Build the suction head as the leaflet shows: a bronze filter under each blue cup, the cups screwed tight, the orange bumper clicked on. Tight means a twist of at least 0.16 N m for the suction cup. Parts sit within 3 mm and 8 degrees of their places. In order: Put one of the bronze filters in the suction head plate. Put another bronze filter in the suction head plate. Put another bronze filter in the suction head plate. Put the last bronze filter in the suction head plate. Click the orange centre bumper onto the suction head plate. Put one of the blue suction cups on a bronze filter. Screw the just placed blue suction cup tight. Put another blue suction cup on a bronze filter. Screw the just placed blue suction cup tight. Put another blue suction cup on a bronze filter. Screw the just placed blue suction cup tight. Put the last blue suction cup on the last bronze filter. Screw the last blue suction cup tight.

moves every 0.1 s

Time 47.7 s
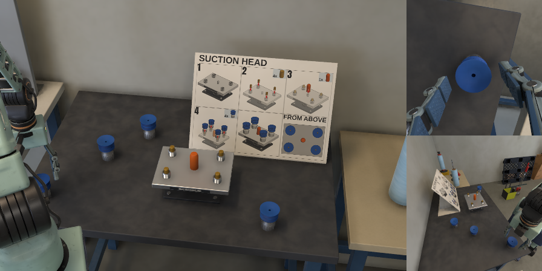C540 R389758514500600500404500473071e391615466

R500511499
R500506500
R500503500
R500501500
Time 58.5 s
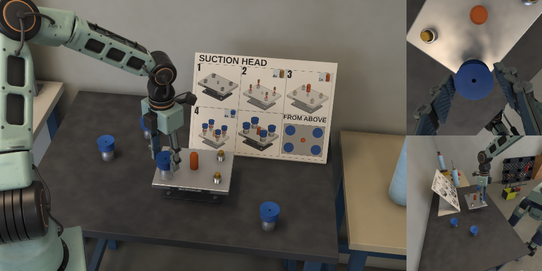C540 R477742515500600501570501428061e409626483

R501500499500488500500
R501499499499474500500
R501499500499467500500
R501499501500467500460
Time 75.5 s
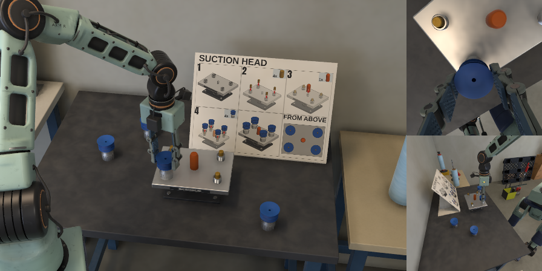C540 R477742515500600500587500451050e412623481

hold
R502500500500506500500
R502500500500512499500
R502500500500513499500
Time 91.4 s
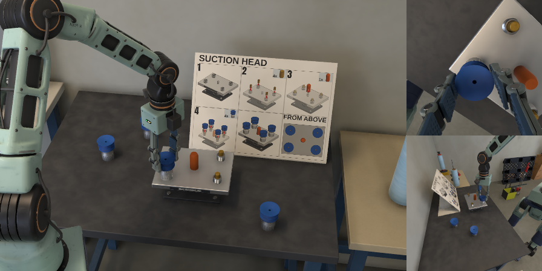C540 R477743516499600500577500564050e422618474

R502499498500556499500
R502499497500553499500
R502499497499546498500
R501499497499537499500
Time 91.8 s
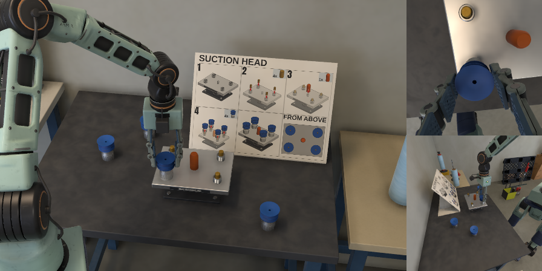C540 R477743516499600501600501492050e416621479

R501499497499528499500
R501499497499522498500
R501499497499516498500
R501499497499510499500
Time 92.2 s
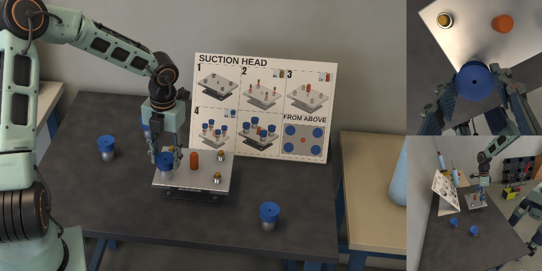C540 R477743516499600501592501460050e414623481

R501499497499506499500
hold
hold
R500500499500500500500
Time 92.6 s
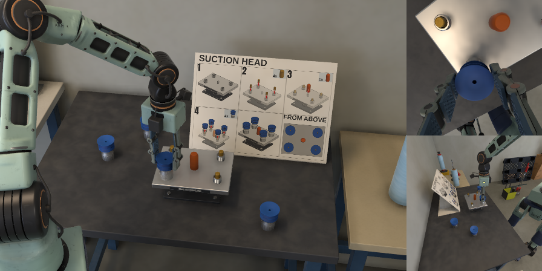C540 R477743516499600501590502456050e413624481

hold
hold
hold
R500500500
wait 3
R500500500500500500515
hold
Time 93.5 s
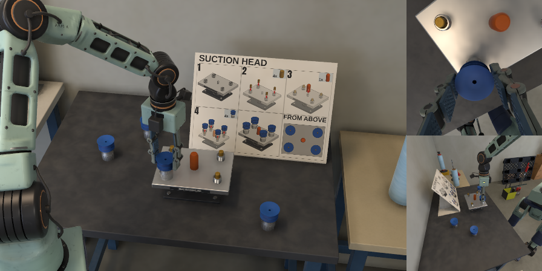C540 R477743516499600501590502456053e413624481

hold
hold
hold
hold
R501487498499500499500
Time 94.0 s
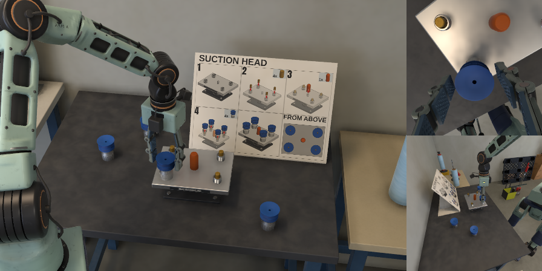C540 R477743516499600501590502456065e413624481

R505476496499495499508
R520476490500476499500
R537484484500457500511
R547495482500449501500
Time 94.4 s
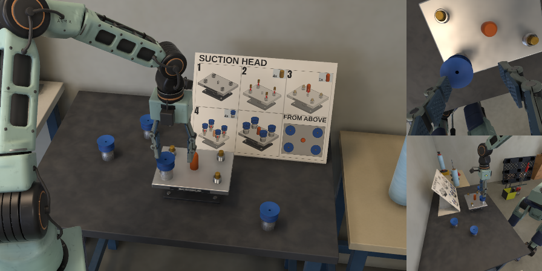C540 R486734511500600500599500490078e419619476

R549506481500448501504
R550513480500447500500
R549515480500447500500
R547516481500448500500
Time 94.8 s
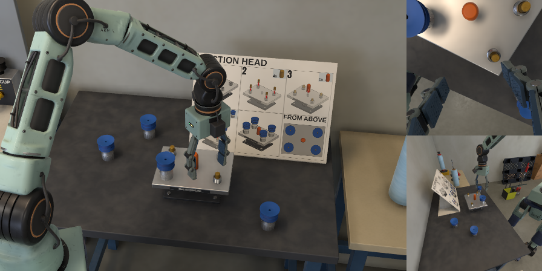C540 R507738503500600500576500564082e440621473

R548517481500447500500
R548517481500447500500
R547516480500448500500
R546516481501449500500
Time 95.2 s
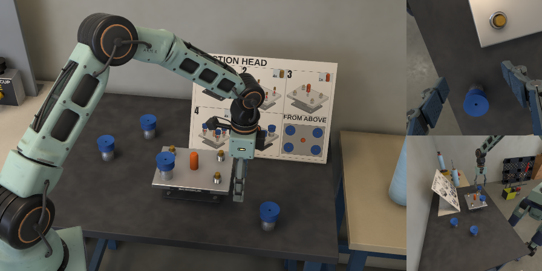C540 R529745494500600499506501600082e460628469

R544515482501452500500
R535512486500462500500
R524508491500473499500
R511504496501487499500
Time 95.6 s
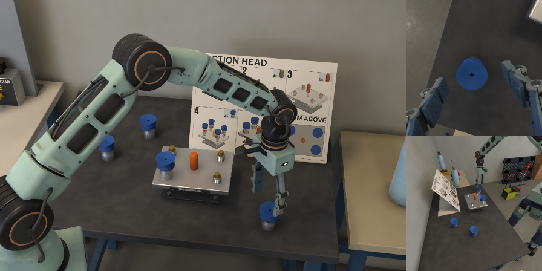C540 R543750488499600499453500588082e474635462

hold
R499500501500500499500
R499499501
R500501500
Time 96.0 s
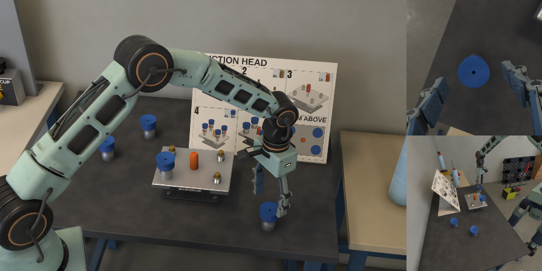C540 R545751487501600500447501585082e474635462

R502510500
R503519500500500500488
R502520500
R500516500500500500488
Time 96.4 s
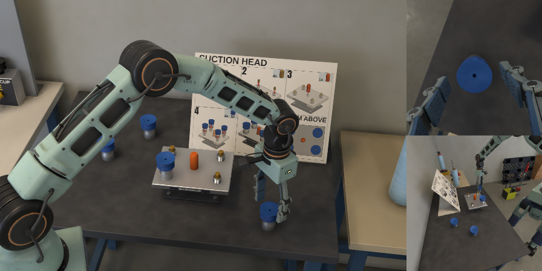C540 R546757487500600500447501585071e476639463

R500511500
R500507500
hold
hold
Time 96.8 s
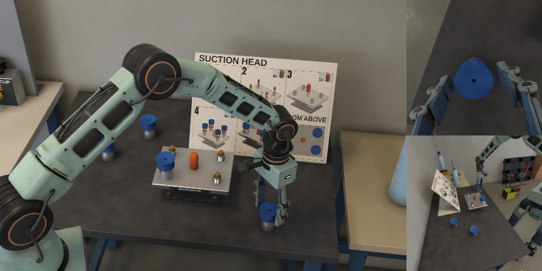C540 R546761487501600500447501585068e477641464

R500500499500500500460
R500500500500500500460
R500500500500500500460
R500500500500500500460
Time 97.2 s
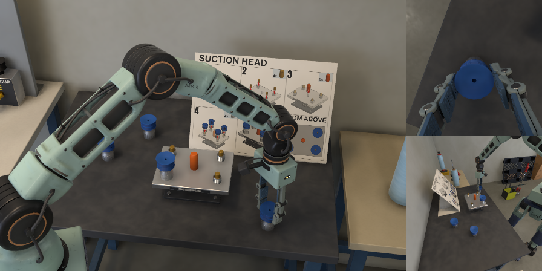C540 R546761487500600500447500585050e477641463

R500500500500500500490
R500500500500500500490
R500500500500500500490
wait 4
R497491502500489500500
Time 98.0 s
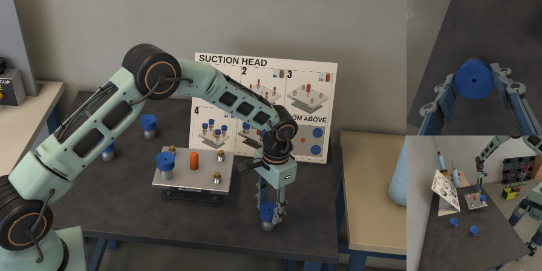C540 R546761487501600500447500585050e477641463

R493481505500476500500
R488477508500463501500
R485479510500453501500
R483480512500448501500
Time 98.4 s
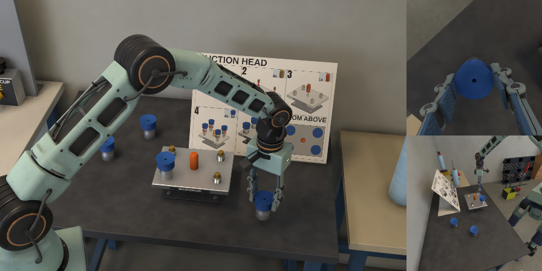C540 R541752490501600500411501545050e474633459

R482481512499447501500
R481482512499446501500
R481483512500447501500
R482483513500447501500
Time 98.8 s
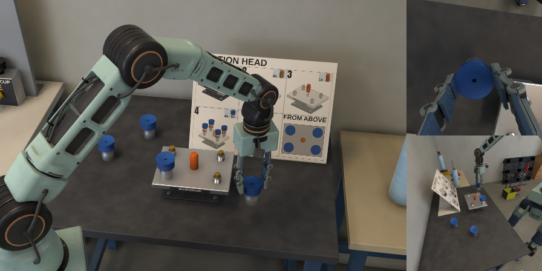C540 R533744496501600500406501466050e471627454

R481483513500447501500
R480484513500447501500
R480484513500446501500
R481485513500447501500
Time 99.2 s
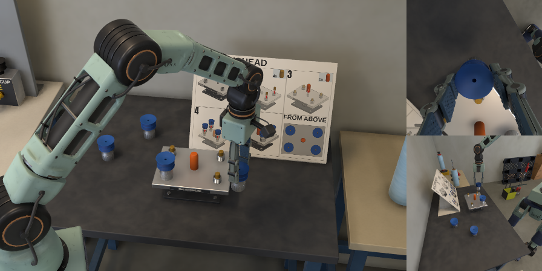C540 R524736501501600500462500408050e469622449

R480486514500447501500
R479488515500447501500
R479491514500448501500
R482499511499452501500
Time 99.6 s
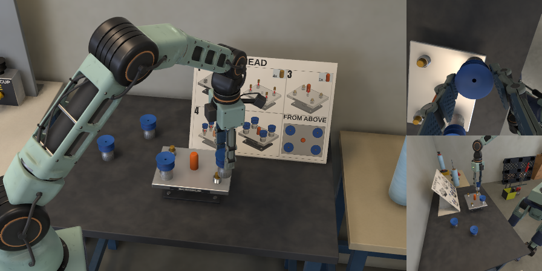C540 R515731508501600500541500409050e468620446

R487507508500460501500
R494507505501478501500
R499502502501493500500
hold
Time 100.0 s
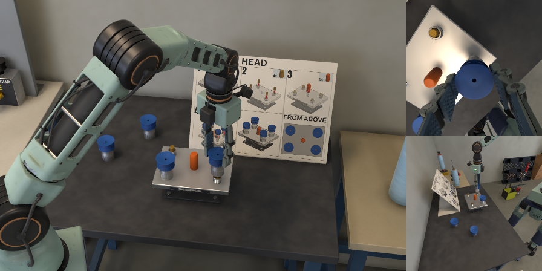C540 R512733510500600500572500430050e470621446

hold
R500501500
R499503501
R499505501
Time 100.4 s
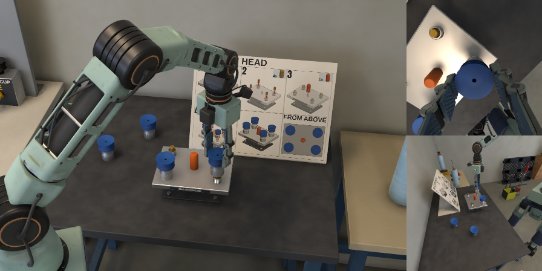C540 R512734510500600500572500430050e470621446

R500505501
R500505500
R500505500
R500505500
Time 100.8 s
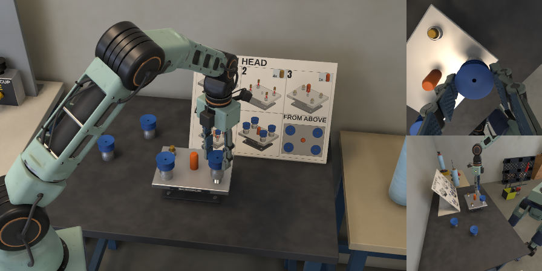C540 R512736511500600500572500430050e471622447

R500505500
R499505500
R499504500
R500504500
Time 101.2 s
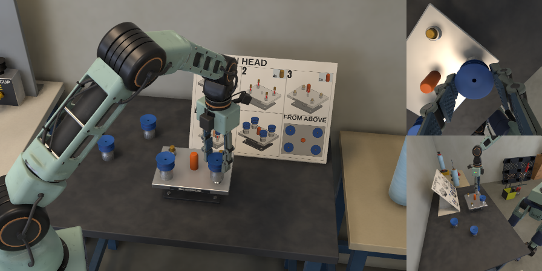C540 R512739511500600500572500430050e471623447

R500505500
R500506500
R500505500
R500504500
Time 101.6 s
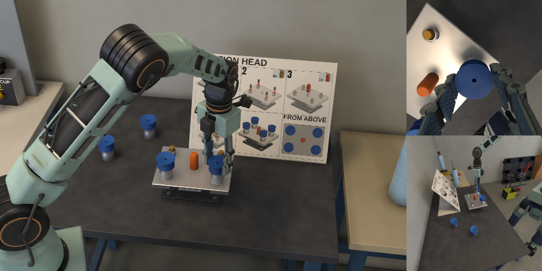C540 R512741510500600500572500430050e472624448

hold
hold
R499500501
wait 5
R499501501500525500500
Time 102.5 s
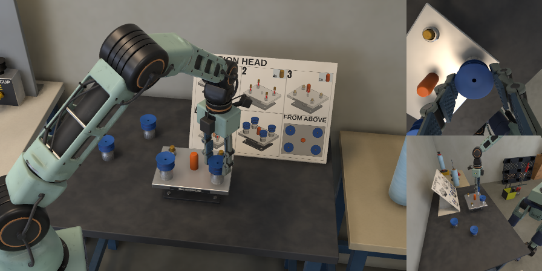C540 R512741510500600500572500430050e472624448

R499501501500550500500
R499501501500557500500
R499501501500558499500
R499501501499560499500
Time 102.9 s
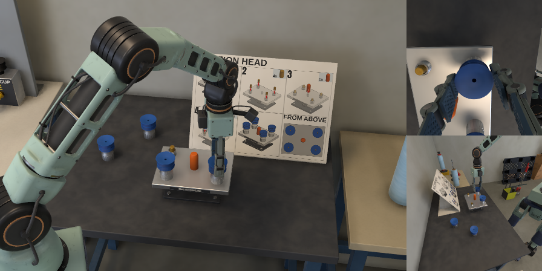C540 R512741510500600500510500401050e467622453

R499501500500559500500
R499501500500558500500
R499501500499558499500
R499501500499558499500
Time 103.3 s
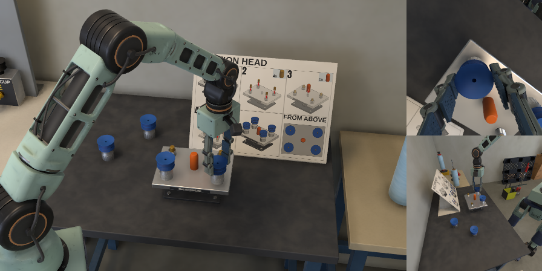C540 R512741511500600500428500431050e461621458

R499501500500559499500
R499500500500559499500
R499500500500558499500
R499500500500559499500
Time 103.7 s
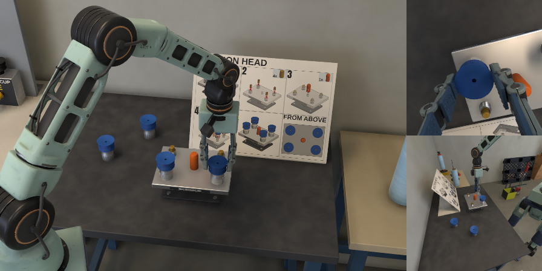C540 R512741511499600500403500524050e456622464

R499500500500559499500
R499500500499559498500
R499500500499558498500
R499500499499558498500
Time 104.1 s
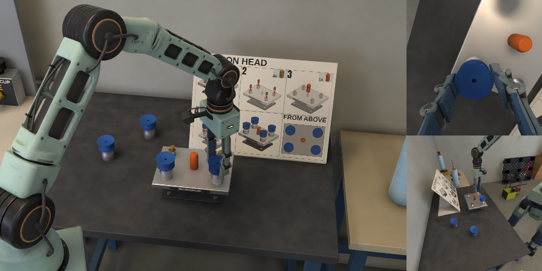C540 R512741511499600501459499591050e451623469

R499500500499558499500
R499500500499559499500
R499500500499558499500
R499500500499558500500
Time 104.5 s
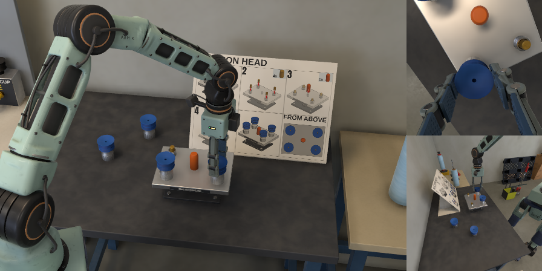C540 R512741511500600501546499589050e445625475

R499500500499558500500
R499499500499558500500
R499499500499559500500
R499499500500559500500
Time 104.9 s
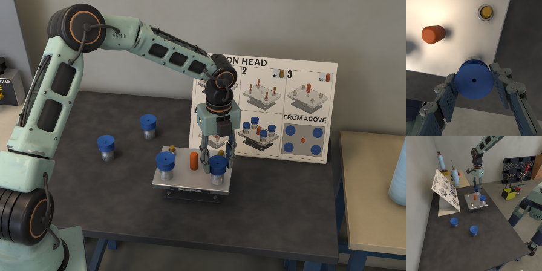C540 R512741511500600500598500521050e440629482

R500499500500559499500
R500499500500558499500
R500499500500554499500
R500499500499534499500
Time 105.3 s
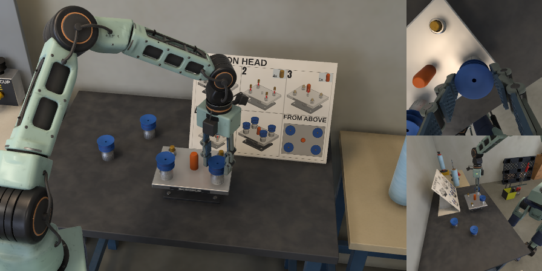C540 R512742511500600500584500446050e436634487

R500499500499512499500
hold
hold
R500499500499500499514
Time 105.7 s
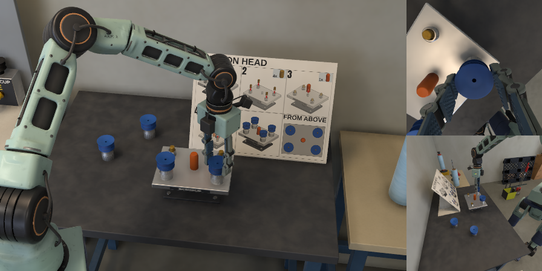C540 R512742511500600500572500430050e435635488

R500499500500500499511
hold
hold
R500500500499500500500
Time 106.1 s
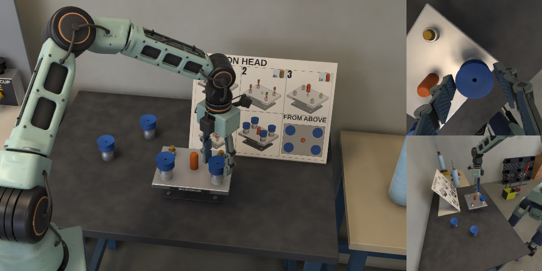C540 R512741511500600500572500430061e435634488

hold
R500500499500486500500
R500501499500463500500
R500501500499447501500
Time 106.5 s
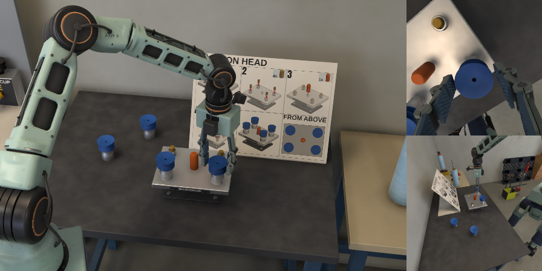C540 R511741510500600500592500462061e436633486

R500500501499442501500
R500500500500442501500
R500499499500441501500
R500500500500442501500
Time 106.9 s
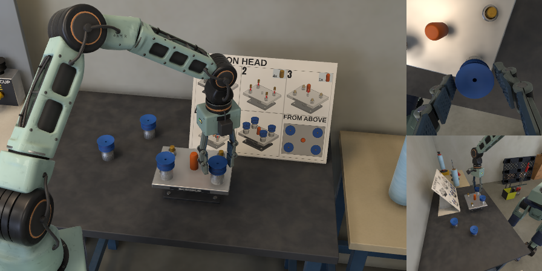C540 R512741510500600499588500548061e441628480

R500500500500442501500
R500500500500442501500
R500500500500441501500
R500500500500441501500
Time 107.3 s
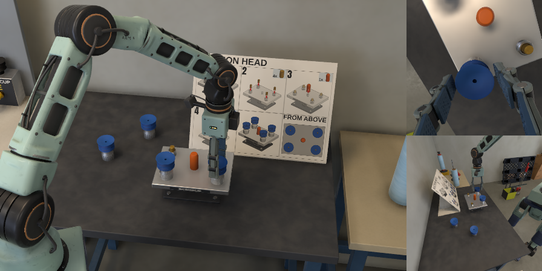C540 R512741511500600499516500599061e447625474

R500500500500442501500
R500500500500442501500
R500500500500441501500
R500500500500442501500
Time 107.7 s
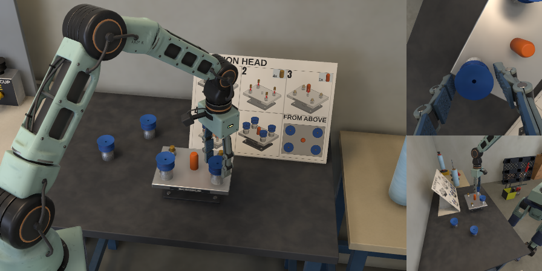C540 R512741511500600500433500574061e452622468

R500500500500443501500
R499500500500442501500
R500500500500441501500
R500501500500442501500
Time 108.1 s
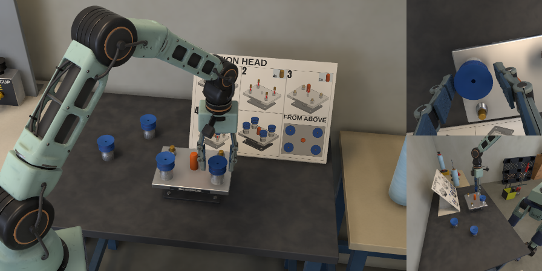C540 R512741510500600500400500495061e458622463

R500501500500442501500
R499500500500441501500
R500500500500442500500
R500500500500442500500
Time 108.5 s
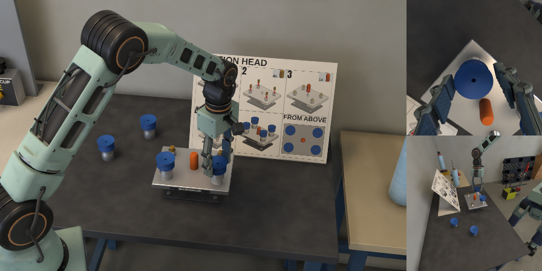C540 R512741510501600500442500419061e463622457

R500500500500442501500
R500500500500442501500
R500501500500443501500
R499500500500442501500
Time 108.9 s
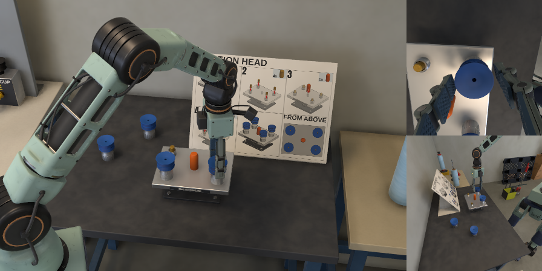C540 R512741510500600499527499404061e468623452

R500500501500442501500
R500500500500455501460
R500500500500479500460
R500500500501495500460
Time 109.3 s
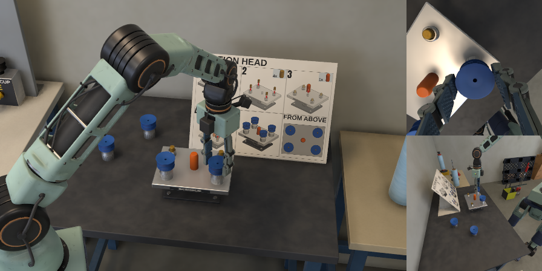C540 R512741510501600499572499431051e472624448

R500500501500500500460
R499500501500500500490
R499500501501500500490
R499500501500514500490
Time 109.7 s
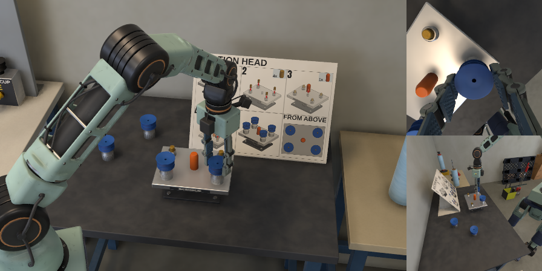C540 R512741510501600500570499429050e472624448

R499500501500538500500
R499500501500554500500
R499500501500558499500
R499500501500559499500
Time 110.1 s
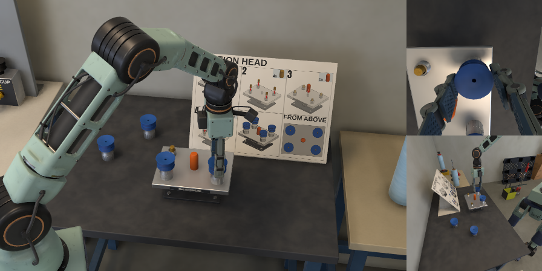C540 R512741510500600500499500400050e468623452

R499500501500560499500
R499500500500559499500
R499500500500559499500
R499500500500560499500
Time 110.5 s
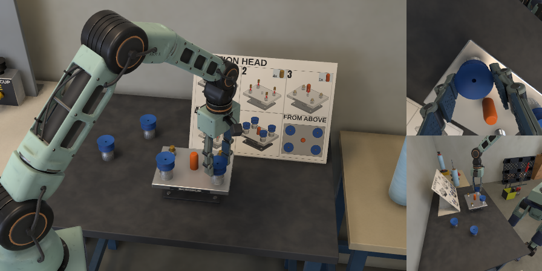C540 R512741511500600500421500438050e463622458

R499500500500559499500
R499500500500560499500
R499500500500560498500
R499500499500559498500
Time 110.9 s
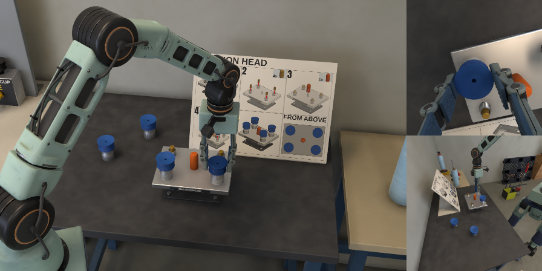C540 R512742511499600500403499524050e458622463

R499500499499559498500
R499500499499559498500
R499499499499559498500
R499499499499559498500
